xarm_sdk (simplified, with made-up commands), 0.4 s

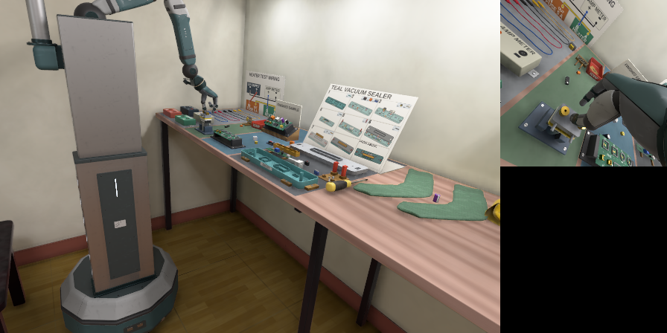R 76 -527 113, 0 0 -100, 0 -100 0, 13, tips 18 28 124, 15 67 125, 7 44 74. Base. Camera -1398 152 428, 78 -51 -36, -53 -85 6
arm.set_servo_cartesian([76.4, -527.2, 113.4, 179.9, 0.0, 0.2])
arm.set_gripper_position(111)
arm.move_thumb(18.2, 27.8, 124.1)
arm.move_index(15.1, 67.1, 125.4)
arm.move_middle(6.5, 43.8, 74.1)
base.move(0.0, 0.0, 0.0)

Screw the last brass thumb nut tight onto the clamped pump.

arm.set_servo_cartesian([69.4, -492.1, 113.3, 179.9, 0.0, -0.9])
arm.set_gripper_position(117)
arm.move_thumb(15.2, 26.9, 124.1)
arm.move_index(14.9, 66.8, 125.0)
arm.move_middle(6.4, 43.0, 73.6)
base.move(-0.1, 0.0, 0.0)
